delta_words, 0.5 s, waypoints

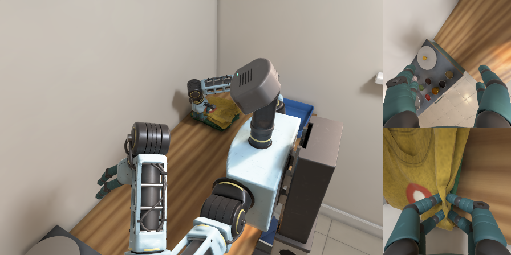R 21 925 1232, 17 93 32, -47 37 -80, 2, tips 19 -12 128, 19 6 126, -19 7 127, -19 -10 128. L -185 586 477, -39 91 16, 92 37 16, 112, tips 19 66 131, 19 -66 131, -19 -66 131, -19 67 131. Base. Camera 987, -3 63 77, 100 4 0

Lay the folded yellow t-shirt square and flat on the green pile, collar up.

R left 2 near 6 tipnear 5 tipleft 3 open 3t500497501i500508503m500506502r500496501 L near 1t500499500i500500500m500501500r500500500 B500500500
